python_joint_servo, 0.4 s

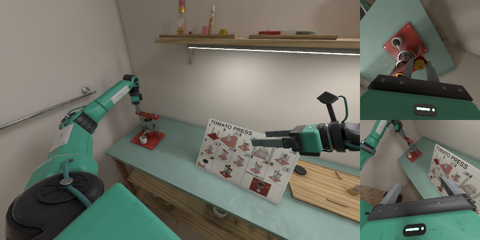R joints 57 24 -30 119 -96 87 12, 510 -16 385, 13 81 -58, 91 -33 -25, 110. L joints 61 69 -42 64 -109 103 131, 570 710 215, 0 0 -100, 61 79 0, 34. Torso joints 630. Base. Camera 128 51 657, 67 45 -58, 56 -83 0
right.servo_j([0.987, 0.417, -0.520, 2.082, -1.676, 1.514, 0.216])
right.gripper.move(0.110)
left.servo_j([1.065, 1.200, -0.735, 1.113, -1.895, 1.802, 2.289])
left.gripper.move(0.034)
torso.move(0.630)
base.move(0.000, 0.000, 0.000)

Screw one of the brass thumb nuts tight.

right.servo_j([0.987, 0.416, -0.522, 2.081, -1.677, 1.514, 0.216])
left.servo_j([1.068, 1.197, -0.737, 1.105, -1.896, 1.803, 2.269])
left.gripper.move(0.014)
